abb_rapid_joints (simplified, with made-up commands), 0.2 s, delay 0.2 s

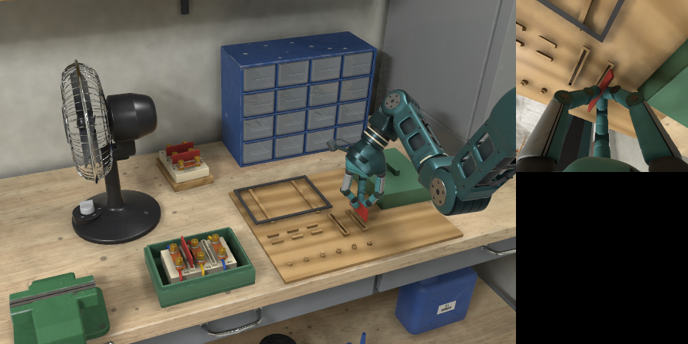R joints 41 22 85 42 -108 95, 435 -219 68, 0 0 -100, -54 -84 0, 0, tips 0 -11 152, 6 3 152, -6 3 151. Torso joints 824. Base. Camera 12 836 833, 48 -70 -53, -82 -57 2
MoveAbsJ [41.3,22.1,85.0,41.9,-108.3,95.0], v10, fine, tool0;
g_MoveTo 0.0;
Set_thumb [0.0,-11.3,152.2];
Set_index [5.8,3.4,151.6];
Set_middle [-5.8,3.3,151.4];
Set_torso [824.5];
Set_base [0.0,0.0,0.0];

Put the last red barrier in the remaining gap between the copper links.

MoveAbsJ [38.9,22.3,94.9,44.0,-111.0,107.3], v200, fine, tool0;
g_MoveTo 15.8;
Set_thumb [0.0,10.9,138.8];
Set_index [-14.2,-12.6,133.6];
Set_middle [14.2,-12.7,134.4];
Set_base [0.1,0.0,0.0];
